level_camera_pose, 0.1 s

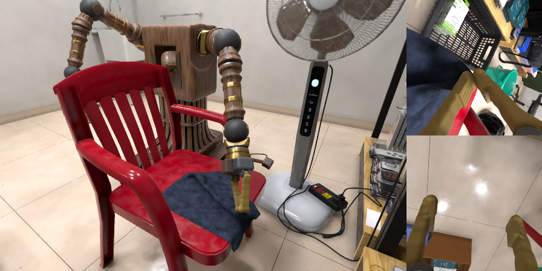R -577 374 1001, 0 100 0, 83 0 -56, 100. L 99 403 432, 2 70 -71, 29 -69 -67, 0. Camera 826, 0 42 91, 100 0 0
R356593500500600500583500444100 L525601358502570429529431433000

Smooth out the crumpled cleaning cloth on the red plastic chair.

L524605354502568427528429435000
